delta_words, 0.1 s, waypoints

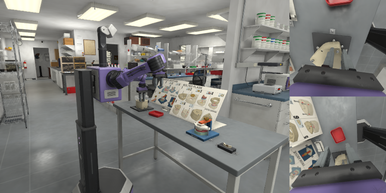R 113 209 1358, 0 100 0, -84 0 -55, 50. L -22 372 1524, 0 100 0, -87 0 -49, 26. Base. Camera 471, 0 22 98, 100 -1 0

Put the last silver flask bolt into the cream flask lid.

R away 1 tipaway 0 L right 4 up 35 away 25 ccw 17
